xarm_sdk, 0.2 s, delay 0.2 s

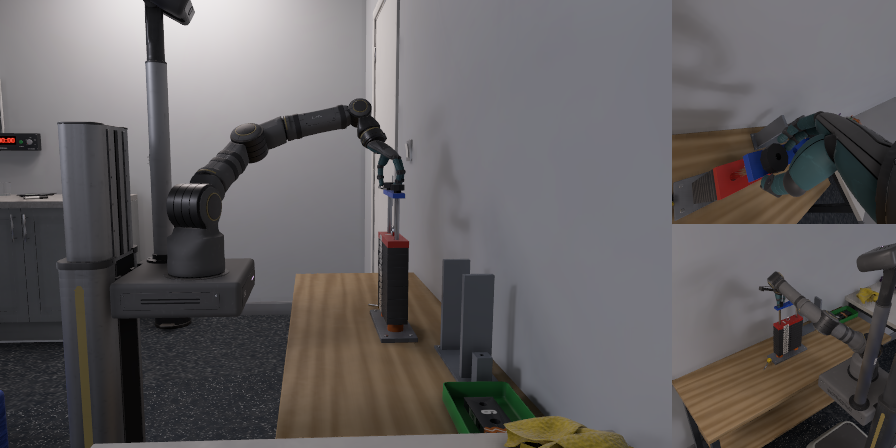R 539 151 377, 1 0 -100, 58 -82 1, 45, tips 11 11 104, 20 68 105, 5 68 105. Base. Camera 332 -1203 438, 5 99 -13, 100 -5 0
arm.set_servo_cartesian([538.9, 151.4, 376.5, 179.7, -0.4, 35.1])
arm.set_gripper_position(473)
arm.move_thumb(11.0, 10.8, 104.0)
arm.move_index(20.1, 68.5, 105.0)
arm.move_middle(4.8, 67.9, 104.8)
base.move(0.0, 0.0, 0.0)

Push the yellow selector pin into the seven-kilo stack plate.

arm.set_servo_cartesian([536.7, 151.8, 397.1, 179.6, -0.3, 35.6])
arm.set_gripper_position(487)
arm.move_thumb(12.7, 10.2, 104.0)
arm.move_index(20.1, 68.1, 104.9)
arm.move_middle(5.8, 68.0, 105.3)
